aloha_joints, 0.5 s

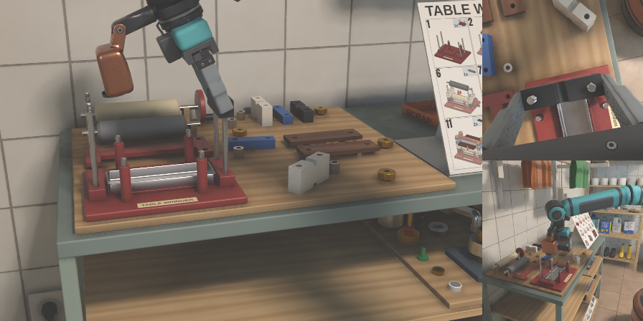R joints -30 21 79 -18 93 -53, 752 313 915, -4 -38 -93, -99 10 0, 83. Camera -106 592 1149, 88 -32 -35, -35 -94 -1
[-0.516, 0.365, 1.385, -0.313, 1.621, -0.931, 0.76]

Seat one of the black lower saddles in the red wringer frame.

[-0.516, 0.386, 1.498, -0.313, 1.491, -0.890, 0.70]
